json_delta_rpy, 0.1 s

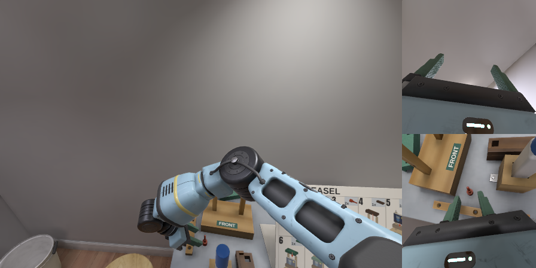R 457 -172 58, -10 -64 -76, -99 15 0, 40. L 699 308 776, 99 -16 -2, 14 93 -33, 110. Base. Camera 118 -37 655, 81 -36 -46, -41 -91 0

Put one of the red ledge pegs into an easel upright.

{"right": {"position": {"x": 0.1, "y": -1.1, "z": -2.4}}}
